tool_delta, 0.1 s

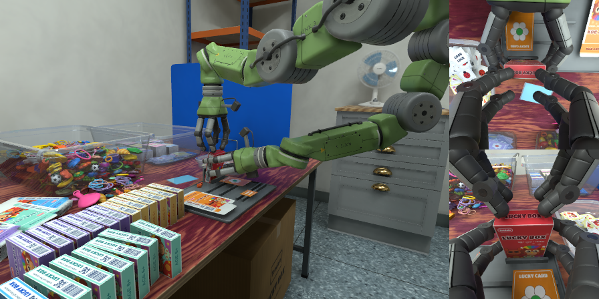R -26 211 804, -81 26 52, 54 0 84, 59, tips 18 -37 146, 18 37 146, -18 38 146, -18 -37 146. L -34 156 811, 1 100 0, -54 0 -84, 27, tips 18 22 147, 18 -22 147, -18 -21 146, -18 22 146. Base. Camera 269, 0 20 98, 100 -1 0

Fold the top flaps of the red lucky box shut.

R500500500500500500485t500503500i500497500m500496500r500503500 L498500502500500500499t500500500i500500500m500500500r500500500 B500500500
